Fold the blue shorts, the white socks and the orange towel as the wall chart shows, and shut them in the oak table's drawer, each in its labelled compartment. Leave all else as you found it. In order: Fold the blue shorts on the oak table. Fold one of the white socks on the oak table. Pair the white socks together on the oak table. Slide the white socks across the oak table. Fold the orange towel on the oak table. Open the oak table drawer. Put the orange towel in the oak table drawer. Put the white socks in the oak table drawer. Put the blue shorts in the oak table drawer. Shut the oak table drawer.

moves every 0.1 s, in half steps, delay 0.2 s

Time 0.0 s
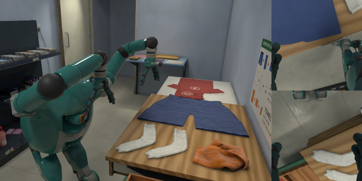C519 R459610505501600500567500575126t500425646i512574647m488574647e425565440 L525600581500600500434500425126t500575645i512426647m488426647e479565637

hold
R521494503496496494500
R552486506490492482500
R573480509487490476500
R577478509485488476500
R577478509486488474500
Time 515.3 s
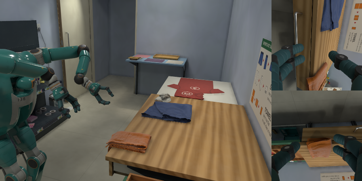C519 R420625513555582484529500596061t500460646i512538647m488538646e348549466 L460632583585547476545412487044t500531646i512468647m488470647e403571662

L516568498499502493500t500495499i500505499m500504499e506548481
L522560495498502495500t500502500i500501500m500500501
L527550493498502495500m500499500
L530546492
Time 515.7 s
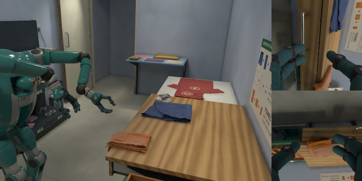C519 R420625513555582484529500596061t500460646i512538647m488538646e348549466 L463648582587542475540409488037t500527645i512473646m488473646e405582659

L530544492499500497500
L532546492498500495500
R500500500 L532546492498500495500
L529546493500500496500
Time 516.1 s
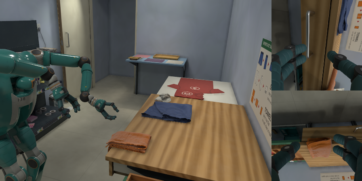C519 R420625513555582484529500596061t500460646i512538647m488538646e348549466 L470660580588538473537408489038t500528645i512473646m488473646e405591654

L527540493500500496500
L517526497
hold
hold
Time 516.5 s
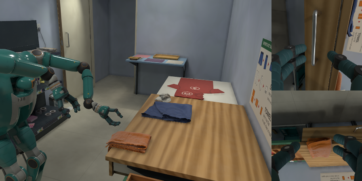C519 R420625513555582484529500596061t500460646i512538647m488538646e348549466 L476669579590535473533406490038t500528645i512473646m488473646e405600649

hold
L513506495
L526510492
L528514491
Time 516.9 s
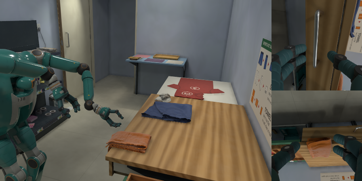C519 R420625513555582484529500596061t500460646i512538647m488538646e348549466 L477671579590534473533406490038t500528645i512473646m488473646e405601648

L527512493
L527512493e501510474
L528512491e500510471
L528514491e499514473
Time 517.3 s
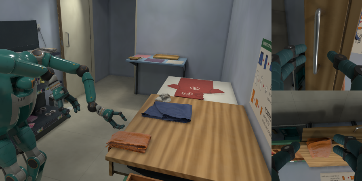C519 R420625513555582484529500596061t500460646i512538647m488538646e348549466 L483673577590534473533406490038t500528645i512473646m488473646e405603644

L527514493e498516475
L522510495
L518504495
L515506496
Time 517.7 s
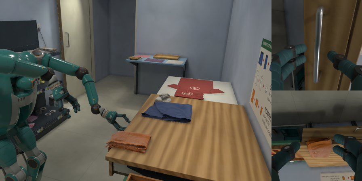C519 R420625513555582484529500596061t500460646i512538647m488538646e348549466 L489676575590534473533406490038t500528645i512473646m488473646e404606639

L515506496
L513506495
L512506497
L508502497
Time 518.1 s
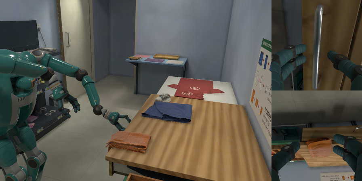C519 R420625513555582484529500596061t500460646i512538647m488538646e348549466 L492677574590534473533406490038t500528645i512473646m488473646e404608635

hold
hold
hold
Lt500496500i500504500m500504500
hold
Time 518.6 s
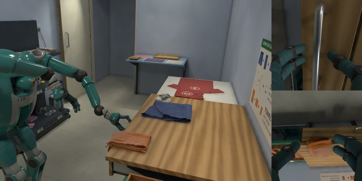C519 R420625513555582484529500596061t500460646i512538647m488538646e348549466 L494678574590534473533406490038t500528645i512473646m488473646e403609633

Lt500495500i500505500m500504500
Lt500496500i500504500m500504500
Lt500496500i500504500m500504500
Lt500496500i500504500m500504500
Lt500496500i500504500m500504500
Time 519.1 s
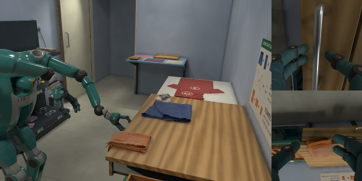C519 R420625513555582484529500596061t500460646i512538647m488538646e348549466 L494678574590534473533406490028t500523645i512478646m488477646e403609633

Lt500496500i500504500m500504500
Lt500496500i500504500m500504500
Lt500496500i500504500m500504500
Lt500496500i500504500m500504500
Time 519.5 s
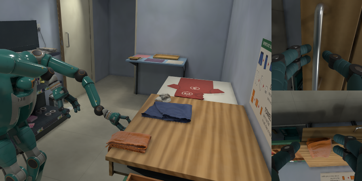C519 R420625513555582484529500596061t500460646i512538647m488538646e348549466 L494678574590534473533406490020t500519645i512482646m488481646e404609633

Lt500496500i500504500m500504500
Lt500496500i500505500m500504500
Lt500496500i500505500m500505500
Lt500496500i500505500m500505500
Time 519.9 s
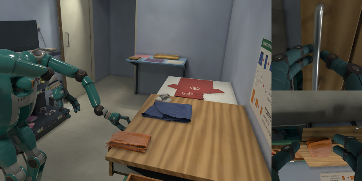C519 R420625513555582484529500596061t500460646i512538647m488538646e348549466 L494678574590534473533406490009t500513645i512488646m488487646e403609633

Lt500496500i500505500m500505500
Lt500496500i500504500m500505500
Lt500498499i500501499m500501499
L500502500t500491495i500506496m500506496
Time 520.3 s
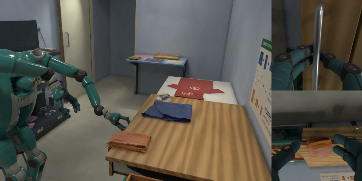C519 R420625513555582484529500596061t500460646i512538647m488538646e348549466 L494678574590534473533406490000t500509645i512493647m488491647e403609633

Lt500482490i500513493m500512493
Lt500479487i500516492m500515492
hold
L490502502
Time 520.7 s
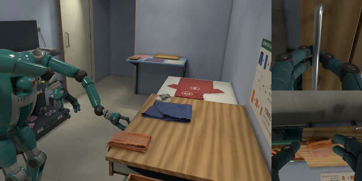C519 R420625513555582484529500596061t500460646i512538647m488538646e348549466 L494678574590534473533406490000t500505644i512496645m488496644e403609633

L488502503t500481489i500514493m500513494
L483502503m500513493
L480502506i500515492
L478502505t500480488m500514493
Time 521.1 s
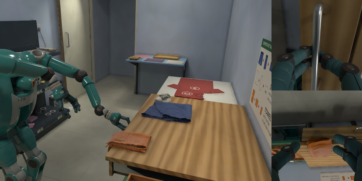C519 R421625513554582484529500596061t500460646i512538647m488538646e348549466 L495678574590534473533406490000t500504643i512498645m488498644e404609633

L475502506
L473502507
L473502507
L470502508
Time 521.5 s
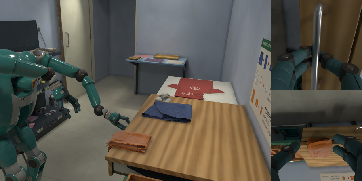C519 R421625513554582484529500596061t500460646i512538647m488538646e348549466 L494678574590534473533406490000t500504644i512498645m488498645e404609634

L467502509
L465502510
L463502510
L463502510
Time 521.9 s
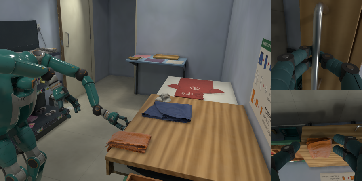C519 R421625513554582484529500596061t500460646i512538647m488538646e348549466 L491678575590534473533406490000t500505644i512498645m488498645e404608637

L463502510
L463502510
L462502511
L462502511
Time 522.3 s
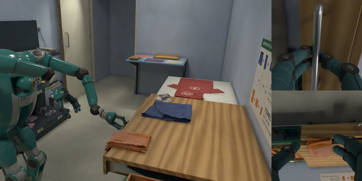C519 R421625513554582484529500596061t500460646i512538647m488538646e348549466 L487678576590534473533406490000t500505644i512498645m488498645e404607640

L463502510
L471502507
L478502505
hold
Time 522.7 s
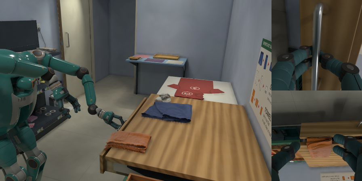C519 R421625513554582484529500596061t500460646i512538647m488538646e348549466 L483678577590534473532406490000t500505644i512498645m488498645e404607643

hold
L468502508
L453502512e500492520
L445502515e498490523
L445502515e497494525
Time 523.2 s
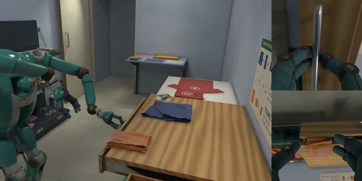C519 R421625513554582484529500596061t500460646i512538647m488538646e348549466 L481677578590534473532406490000t500505644i512498645m488498645e404607644

L445502515
L445504515
L445502515
L446502513
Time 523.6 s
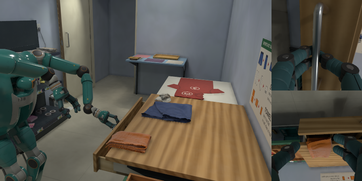C519 R421625513554582484529500596061t500460646i512538647m488538646e348549466 L475677580590534473532406490000t500504644i512498645m488498645e403605648

L444502512
L443502514
L443504514
L444504512
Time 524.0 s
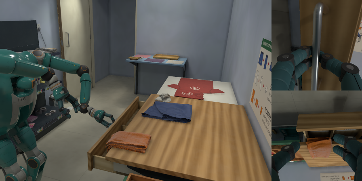C519 R421625513554582484529500596061t500460646i512538647m488538646e348549466 L467677582590534473532406490000t500505644i512498645m488498645e402605652

L444502512
L444502512e496500514
L444504512e496500514
L444504512e495504515
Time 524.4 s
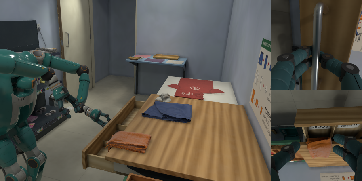C519 R421625513554582484529500596061t500460646i512538647m488538646e348549466 L459677585590534473532406490000t500505644i512498645m488498645e401606655

L441502513e493506516
L442502511
L449502510
L457504507
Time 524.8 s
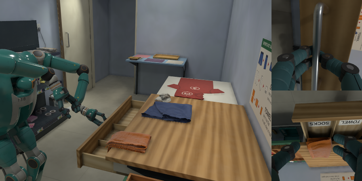C519 R421625513554582484529500596061t500460646i512538647m488538646e348549466 L452677587590534473532406490000t500505644i512498645m488498645e401606658

L460504506
L460502506
L458502505
L460504506
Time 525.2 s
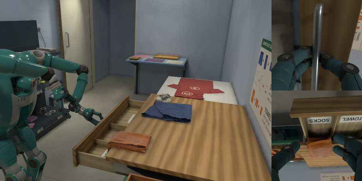C519 R421625513554582484529500596061t500460646i512538647m488538646e348549466 L447677589590533473532406490000t500505644i512498645m488498645e400606660

L460504506
L458502505
L458502505
L460502506
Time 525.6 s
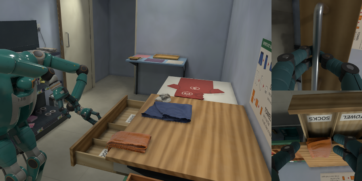C519 R421625513554582484529500596061t500460646i512538647m488538646e348549466 L443677590590533473532406490000t500505644i512498645m488498645e399607661

L460504506
L458504505
L458502505
L461502504
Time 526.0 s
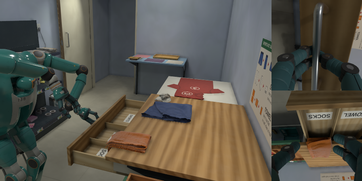C519 R421625513554582484529500596061t500460646i512538647m488538646e348549466 L439677591590533473532406490000t500505644i512498645m488498645e398608662

L468502503
hold
hold
hold
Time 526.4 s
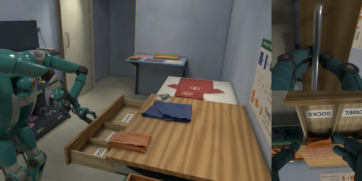C519 R421625513554582484529500596061t500460646i512538647m488538646e348549466 L436677592590533473532406490000t500505644i512498645m488498645e397608663

L469502501e501502498
L461502504
L456502504
L459502503
L466502502
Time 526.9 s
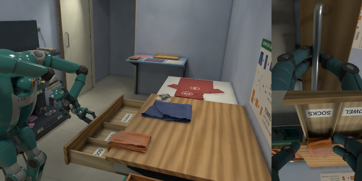C519 R421625513554582484529500596061t500460646i512538647m488538646e348549466 L434677593590533474532406490000t500505644i512498645m488498645e398608663

hold
hold
hold
L469502501
L461502504
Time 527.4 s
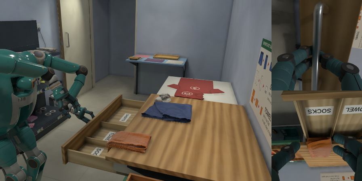C519 R421625513554582484529500596061t500460646i512538647m488538646e348549466 L432677593591533474532406490000t500505644i512498645m488498645e397609664

L456502504
L459502503
L466502502
hold
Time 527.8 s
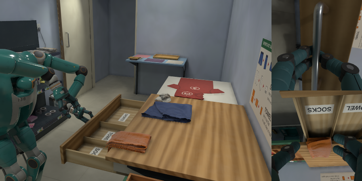C519 R421625513554582484529500596061t500460646i512538647m488538646e348549466 L430677594590533474532406490000t500505644i512498645m488498645e397610664

hold
hold
L469502501
L462502502
L456502504
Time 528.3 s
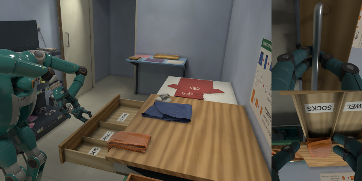C519 R421625513554582484529500596061t500460646i512538647m488538646e348549466 L428677595590533473532406490000t500505644i512498645m488498645e396610665

L456502504
hold
hold
hold
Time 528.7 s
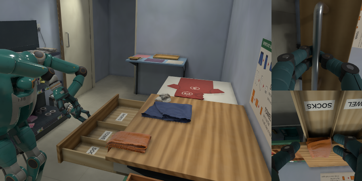C519 R421625513554582484529500596061t500460646i512538647m488538646e348549466 L424677596591533474532406490000t500505644i512498645m488498645e395611666

L470502499
L462502502
L456502504
L456502504
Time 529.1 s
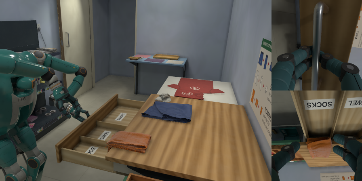C519 R421625513554582484529500596061t500460646i512538647m488538646e348549466 L423677596591533474532406490000t500505644i512498645m488498645e395611666

hold
hold
hold
L470502499e498506495
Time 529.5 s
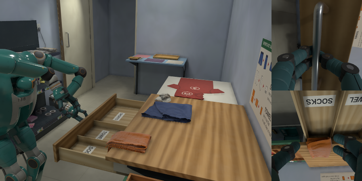C519 R421625513554582484529500596061t500460646i512538647m488538646e348549466 L420677597591533474532406490000t500505644i512498645m488498645e394613667

L462502502
L456502504
L457502503
L464502501
hold
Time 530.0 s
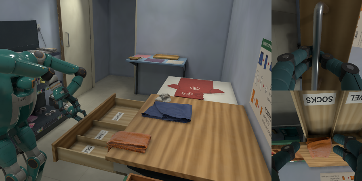C519 R421625513554582484529500596061t500460646i512538647m488538646e348549466 L417677598591533474532406491000t500505644i512498645m488498645e394613667

hold
hold
L470502499
L462502502
L454502504
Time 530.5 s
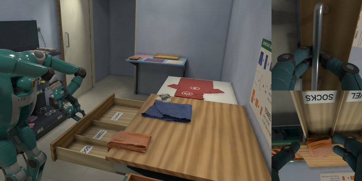C519 R421625513554582484529500596061t500460646i512538647m488538646e348549466 L416677599591533474532406490000t500505644i512498645m488498645e393614667

L457502503
L465502500
hold
hold
